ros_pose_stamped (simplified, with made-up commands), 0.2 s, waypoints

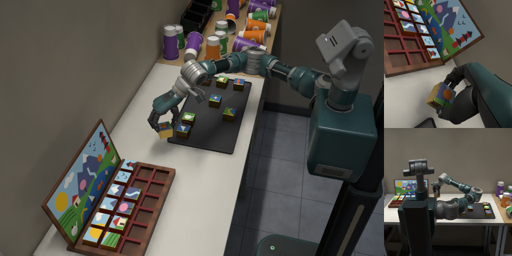R 601 -14 122, 8 0 -100, 78 62 6, 42, tips 15 18 124, 24 75 125, 6 74 125, -10 41 57, -22 42 51. Base. Camera 237 978 1032, 19 -73 -66, -97 -26 0
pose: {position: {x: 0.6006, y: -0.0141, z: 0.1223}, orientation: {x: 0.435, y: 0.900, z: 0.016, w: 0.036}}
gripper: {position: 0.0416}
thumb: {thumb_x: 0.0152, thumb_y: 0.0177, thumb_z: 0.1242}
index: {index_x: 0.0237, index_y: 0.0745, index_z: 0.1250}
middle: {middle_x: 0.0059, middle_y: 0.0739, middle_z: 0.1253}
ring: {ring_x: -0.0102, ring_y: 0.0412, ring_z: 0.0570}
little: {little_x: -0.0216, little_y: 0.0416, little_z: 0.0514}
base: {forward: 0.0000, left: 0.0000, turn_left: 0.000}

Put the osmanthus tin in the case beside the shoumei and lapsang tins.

pose: {position: {x: 0.6120, y: 0.0642, z: 0.1168}, orientation: {x: 0.544, y: 0.837, z: 0.014, w: 0.046}}
gripper: {position: 0.0270}
thumb: {thumb_x: 0.0163, thumb_y: 0.0289, thumb_z: 0.1227}
index: {index_x: 0.0229, index_y: 0.0699, index_z: 0.1246}
middle: {middle_x: 0.0057, middle_y: 0.0677, middle_z: 0.1238}
ring: {ring_x: -0.0104, ring_y: 0.0414, ring_z: 0.0569}
little: {little_x: -0.0209, little_y: 0.0407, little_z: 0.0518}
